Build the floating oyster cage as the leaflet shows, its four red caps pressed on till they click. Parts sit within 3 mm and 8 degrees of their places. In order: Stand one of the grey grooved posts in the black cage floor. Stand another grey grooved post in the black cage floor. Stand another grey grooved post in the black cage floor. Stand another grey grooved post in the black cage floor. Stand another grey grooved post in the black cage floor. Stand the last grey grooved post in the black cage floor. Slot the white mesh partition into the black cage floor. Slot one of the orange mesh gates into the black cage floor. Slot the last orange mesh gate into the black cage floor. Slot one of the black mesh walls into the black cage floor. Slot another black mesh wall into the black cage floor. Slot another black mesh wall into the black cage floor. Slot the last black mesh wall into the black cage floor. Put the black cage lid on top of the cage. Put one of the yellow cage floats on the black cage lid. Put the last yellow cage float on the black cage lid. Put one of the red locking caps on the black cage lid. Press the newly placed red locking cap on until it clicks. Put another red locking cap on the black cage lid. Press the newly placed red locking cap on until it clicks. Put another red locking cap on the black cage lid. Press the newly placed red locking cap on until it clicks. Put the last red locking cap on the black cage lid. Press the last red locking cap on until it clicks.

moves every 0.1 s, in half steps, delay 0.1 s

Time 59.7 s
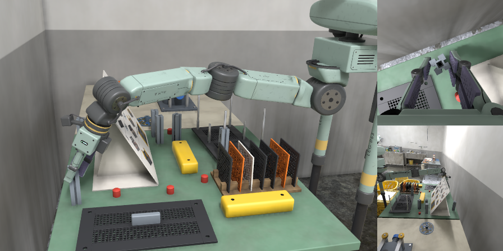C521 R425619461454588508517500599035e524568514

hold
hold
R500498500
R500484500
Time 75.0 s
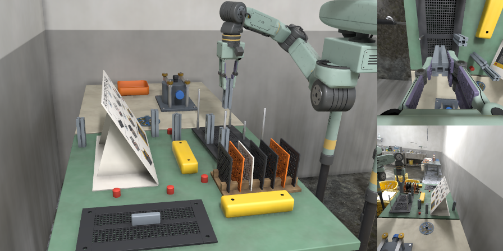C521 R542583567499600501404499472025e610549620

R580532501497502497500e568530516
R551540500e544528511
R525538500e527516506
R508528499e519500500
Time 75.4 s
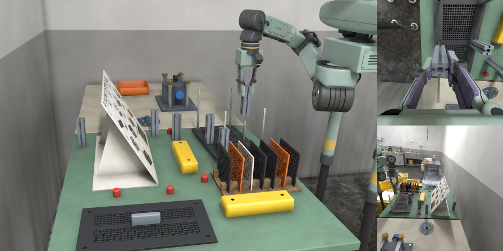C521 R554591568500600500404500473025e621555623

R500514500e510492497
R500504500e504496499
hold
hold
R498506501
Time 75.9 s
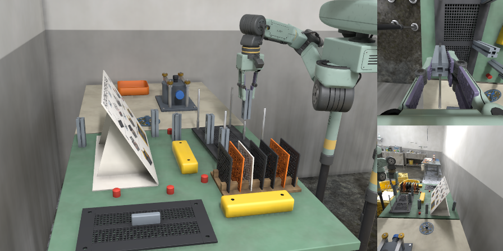C521 R554592568500600500404500473025e623554622

R498512501
R498514501
R500512500
R500514500
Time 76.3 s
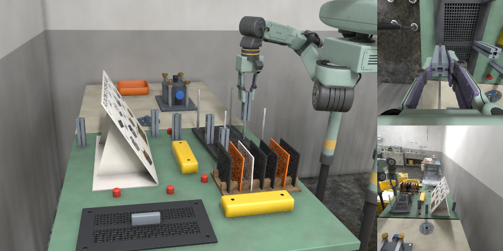C521 R554595568500600500404500473025e622555623

R500520500
R500538500501500502500
R502556499
R500566500
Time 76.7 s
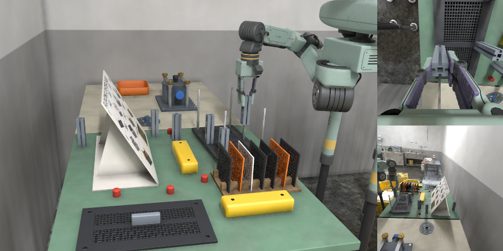C521 R554601568500600500404500473025e623559624

R500566500
R500550500501500502500
R500526500
R500510500
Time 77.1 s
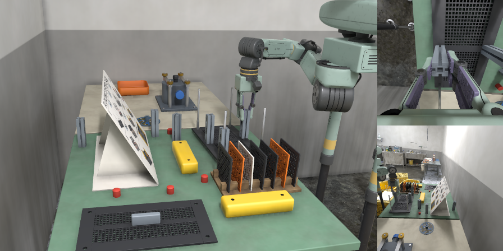C521 R554613568499600501404499473025e623564625

hold
R500500500
hold
R500500500500500500520
hold
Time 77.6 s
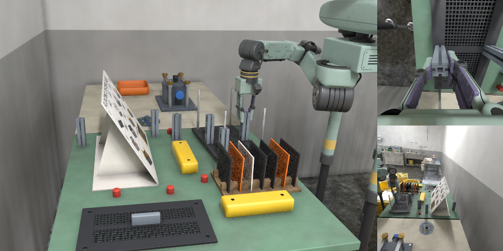C521 R554614568499600501404499473026e623564625

hold
hold
hold
hold
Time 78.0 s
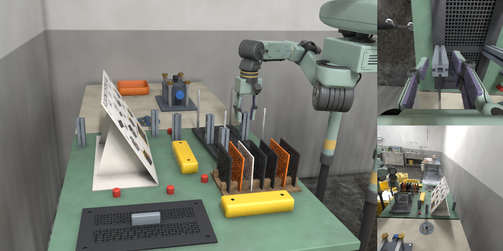C521 R554614568499600501404499473045e623564625

R500498500
R500488500
R500472500
R499452498
R496440493500498500500e491464490
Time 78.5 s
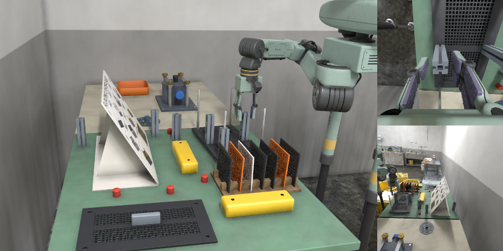C521 R554610568499600501404499473045e623562625

R481438475500490500500e465458488
R464444455500482500500e432456484
R452440438500476500500
R449436433500474500500
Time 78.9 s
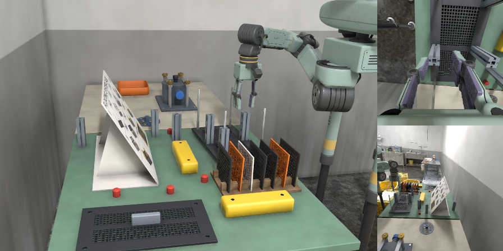C521 R549597561499600501406499465045e611552622

R448434431500474500500
R448436429500474500500e401468461
R448448429500472500500e396484458
R444464426500470500500e395496454
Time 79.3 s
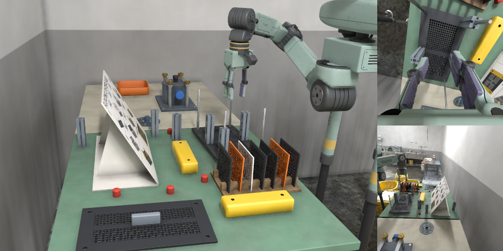C521 R538583546499600501415500447045e590545613

R442490424500470500500e402500452
R444510426498472501500
R461522450498480501500
R479526473500490500500
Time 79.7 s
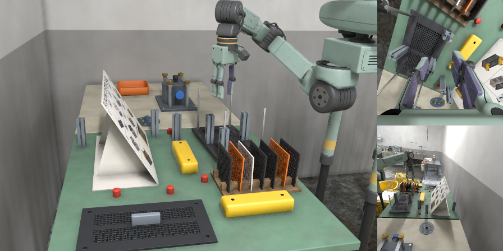C521 R527582531500600500428500431045e572546604

R493518490501496502500
hold
hold
hold
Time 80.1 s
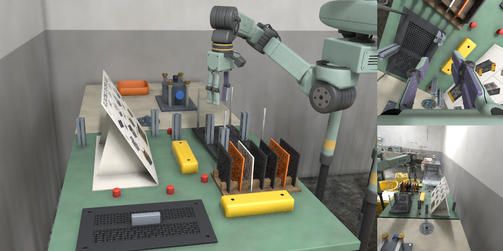C521 R525585529499600501430500428045e571546603

B500499500
B501496500
B502491500
B503486500
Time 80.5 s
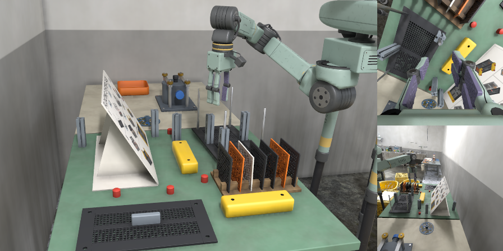C521 R525585530499600501430500429045e570547605

B503481500
B504477500
B504472500
B505469500
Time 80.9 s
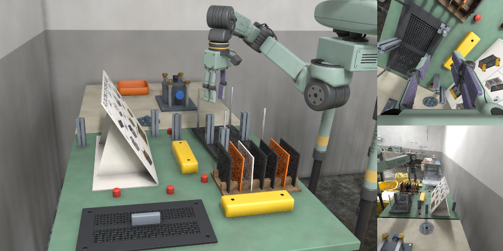C521 R522585538499600501430500429045e567547614

B506466500
B507464500
B507460499
B507457499
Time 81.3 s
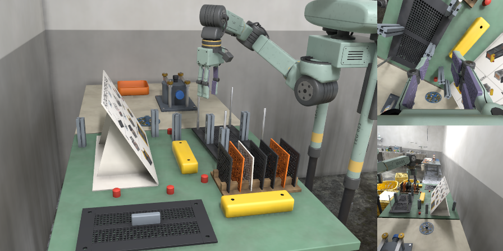C521 R516585552499600501430500429045e561547628

R499500503 B507457500
B508456500
B508456500
B508455500
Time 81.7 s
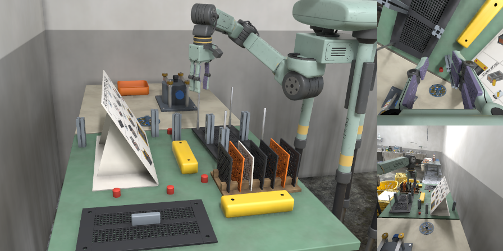C521 R509585569499600501430500429045e554547646

B507455500
B507457500
B507459500
B507462500
